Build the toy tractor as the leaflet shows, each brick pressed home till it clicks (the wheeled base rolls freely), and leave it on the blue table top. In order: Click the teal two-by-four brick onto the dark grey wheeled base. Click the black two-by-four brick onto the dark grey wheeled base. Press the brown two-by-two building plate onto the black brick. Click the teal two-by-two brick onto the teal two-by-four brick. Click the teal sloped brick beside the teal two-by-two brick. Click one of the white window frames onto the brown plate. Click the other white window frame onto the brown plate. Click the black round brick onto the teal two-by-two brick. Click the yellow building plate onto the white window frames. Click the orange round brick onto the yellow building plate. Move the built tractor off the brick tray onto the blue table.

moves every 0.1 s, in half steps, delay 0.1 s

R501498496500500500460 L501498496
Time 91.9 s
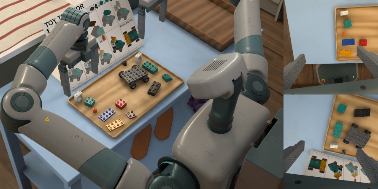C548 R519791602500600500439500421128e602737592 L456782516500600500561500579128e428726436

R500510490500500500460 L490498475
R501530480500502500460 L472498439
R501558471500504500460 L457498409
R500580465500506500467 L450498395
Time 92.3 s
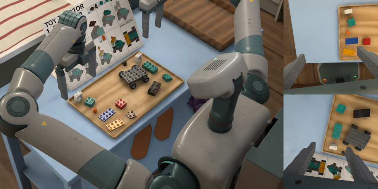C548 R519795600500600500439500421060e603738592 L453782510500600500561500579128e426726432

R502596467500508500500 L450498395e465510399
R503602472500508500500 L452496395e472508398
R504602476500506500500 L452496395e476510395
R503596480500506502500 L452498395e480516396
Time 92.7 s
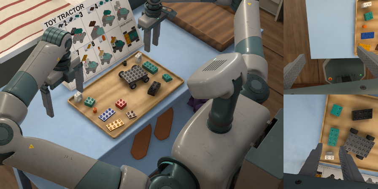C548 R519813595501600500435500424041e604744593 L444782491500600500561500579128e420728412

R502580484500506502500 L452498395e486518400
R500558490 L452498395e490520399
R500532494 L452498395e494520398
R501514496 L452498395e500520401
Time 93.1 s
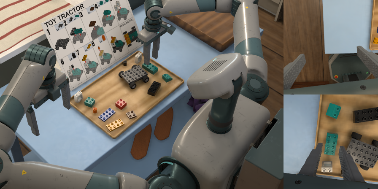C548 R519827593500600499433500426041e604750594 L435782472500600500561500579128e417730392

L462498419
L479498453
hold
hold
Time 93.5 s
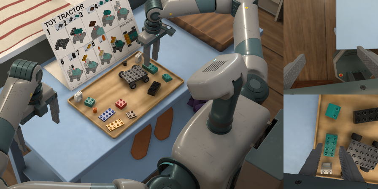C548 R519828592500600499433500426041e604751594 L429781459500600500561500579128e417733377

hold
hold
hold
hold
R501496496 L503496497
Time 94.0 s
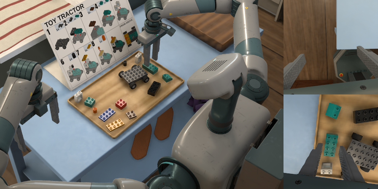C548 R519828592500600499433500426041e604751594 L429781459500600500561500579128e417733377

R501494496
hold
hold
hold
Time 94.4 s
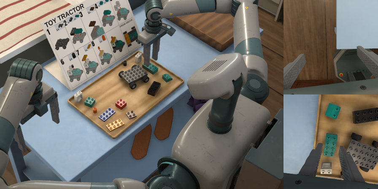C548 R519828592500600499433500426041e604751594 L429781459500600500561500579128e417733377

R500512500
R500526502
R500540502
R502546500
R502536499e489508501
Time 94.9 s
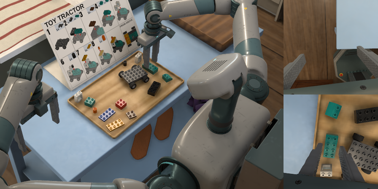C548 R519832592500600499433500426041e604752594 L429781459500600500561500579128e417733377

R502522499
R500508498
R500502498
hold
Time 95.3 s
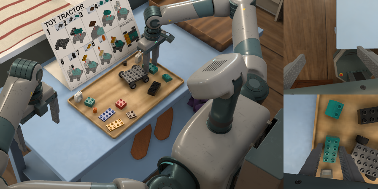C548 R519837593500600499433500426041e603753594 L429781459500600500561500579128e417733377

hold
R500498498500500500460
hold
hold
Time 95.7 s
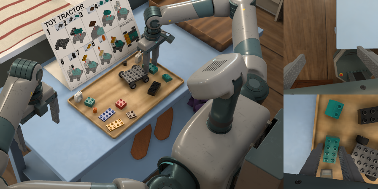C548 R519837593500600499433500426031e603754594 L429781459500600500561500579128e417733377

hold
R500496498502504500500
R500490498502518500500
R500484498500532500500
R500476498500542500500
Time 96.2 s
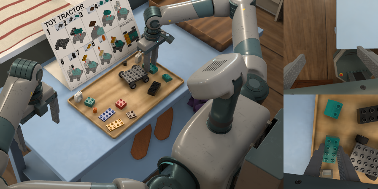C548 R519837593500600500430500429030e603753594 L429781459500600500561500579128e417733377

R499470496500544500500
R496468493500546500500
R494468492500546500500
R492468492500546500500
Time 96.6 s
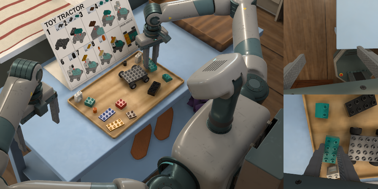C548 R519832592500600500413500450030e603752594 L429781459500600500561500579128e417733377

R490470489500546500500
R489472487500546500500e482482500
R487474485500544500500
R485474484500544500500
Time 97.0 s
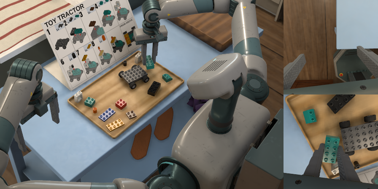C548 R517827591500600500402500478030e602750594 L429781459500600500561500579128e417733377

R484476482498546500500
R482478481500546500500
R480482481500546500500
R480486481500546500500
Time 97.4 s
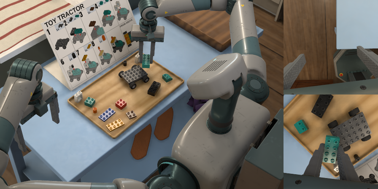C548 R514823588500600500400500508030e598747594 L429781459500600500561500579128e417733377

R481488479500546500500
R479492478500544500500e471486499
R479496476500544500500
R479500478500546500500
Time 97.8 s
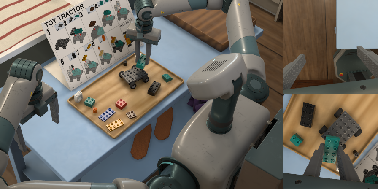C548 R510821584500600500407500536030e594745594 L429781459500600500561500579128e417733377

R479506478500546502500
R482512481500546502500
R489516487500546500500
R494514492500546500500
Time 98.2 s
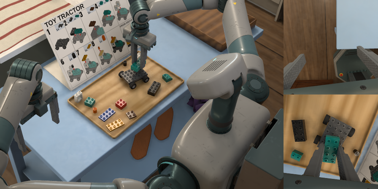C548 R506822580500600500421500562030e590745594 L429781459500600500561500579128e417733377

R497512495500542500500
R501506496500528500500
hold
hold
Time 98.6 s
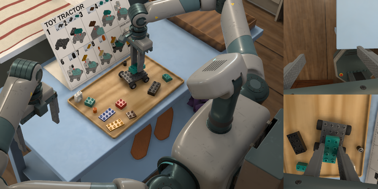C548 R505825579501600500440501580030e588746594 L429781459500600500561500579128e417733377

R500498500
hold
R500500498
R502508499501502502500e498498500
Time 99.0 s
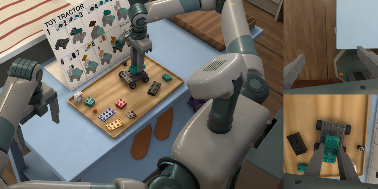C548 R505825580501600500441501581030e588746594 L429781459500600500561500579128e417733377

R502516500
R502516500
R502510500
R502506499
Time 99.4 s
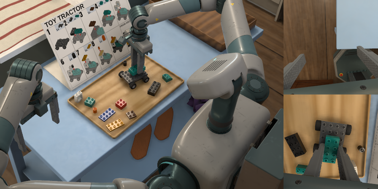C548 R505828580500600500442500581030e588746594 L429781459500600500561500579128e417733377

R500504498
R500510498
R500518498
R502526500
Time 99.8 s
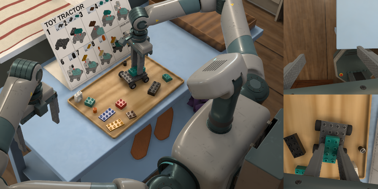C548 R505829580500600500442500581030e588746594 L429781459500600500561500579128e417733377

R504532501
R504530501
hold
hold
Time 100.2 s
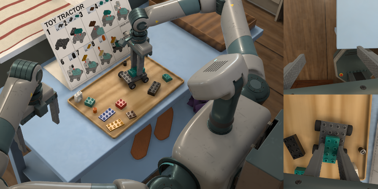C548 R505830579499600500442499581030e588747594 L429781458500600500561500579128e417733377

hold
hold
R506514501
R506500501500500500510
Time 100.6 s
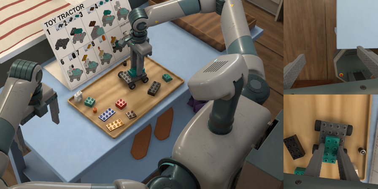C548 R504830579499600500442499581030e588747594 L429781458500600500561500579128e417733377

R506498501500500500507
hold
hold
R502492499500502500536
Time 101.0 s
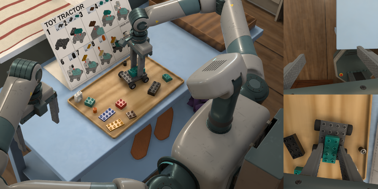C548 R505830580499600500442500581037e588747594 L429781459500600500561500579128e417733377

R502484499500514498500
R503474497500528498500
R509462490500538498500
R516456483500540500500
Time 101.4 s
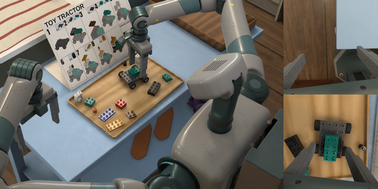C548 R505827580500600500448500586073e588746594 L429781459500600500561500579128e417733377

R525460475500542500500e519476497
R533470467500542500500
R536484462498542500500
R539496460498540500500
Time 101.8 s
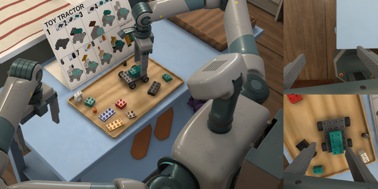C548 R510820575500600500476500597073e593742593 L429781459500600500561500579128e417733377

R539506460500540500500
R539514460500540500500
R536520462500542500500
R536526464498542500500
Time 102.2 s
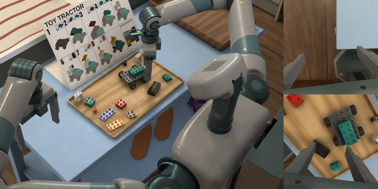C548 R517822568500600500502500600073e598743593 L429781459500600500561500579128e417733377

R530530468498540500500
R525532475498540500500e504510501
R516528483500540500500e498504500
R509522490500538500500
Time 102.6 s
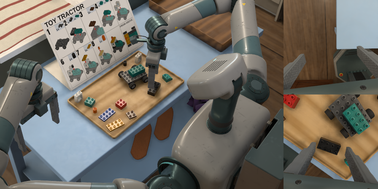C548 R522827563500600500525500597073e600745594 L429781459500600500561500579128e417733377

R505512495500526500500
hold
hold
R500498498
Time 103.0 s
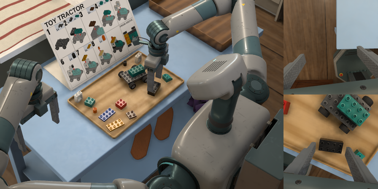C548 R523830562500600500542500591073e600745594 L429781459500600500561500579128e417733377

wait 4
R502500500
hold
hold
hold
R500522498500502500500
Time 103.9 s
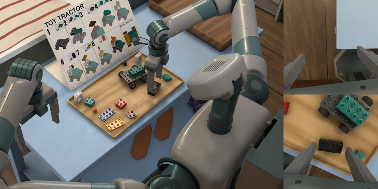C548 R523830562500600500542500591073e600746594 L429781459500600500561500579128e417733377

R501544496
R503544497
R502526499
R500510498
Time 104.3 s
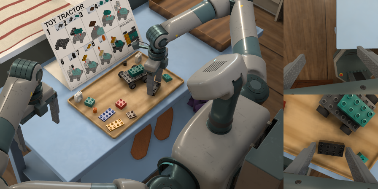C548 R523836562500600500543500590073e599749594 L429781459500600500561500579128e417733377

R500502498
hold
hold
R500498500500500500460
R500498498500500500460
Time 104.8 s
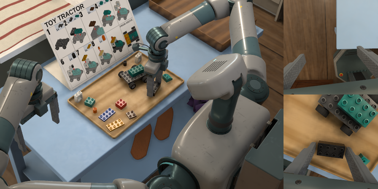C548 R523837562500600500543500590073e599749594 L429781459500600500561500579128e417733377

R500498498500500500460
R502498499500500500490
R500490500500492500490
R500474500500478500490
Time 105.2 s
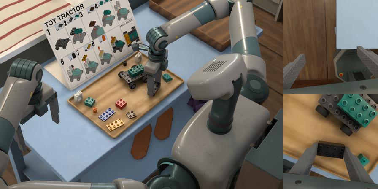C548 R523837562500600500542500591062e599749594 L429781459500600500561500579128e417733377

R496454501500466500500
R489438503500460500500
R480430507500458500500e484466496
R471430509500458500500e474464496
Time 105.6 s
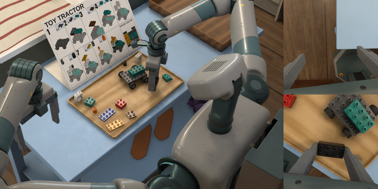C548 R521829563500600499522501597063e600747594 L429781459500600500561500579128e417733377

R462436513500458500500e466468496
R452444517502460500500e458472496
R445454521502460500500
R438464524502460500500
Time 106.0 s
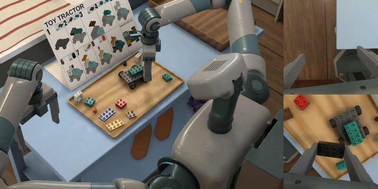C548 R514818566500600500496500600062e595740593 L429781459500600500561500579128e417733377

R434478525500458500500
R432494526500458500500
R438512524500458500500
R450530520501460502500
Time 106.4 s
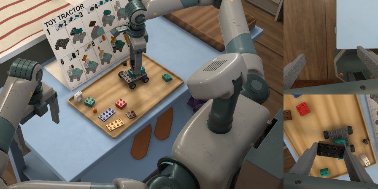C548 R501815570501600499469501595062e584739592 L429781459500600500561500579128e417733377

R466538512501460502500
R482536506501458502500e477518501
R493524502501466502500e488508499
Re494502499
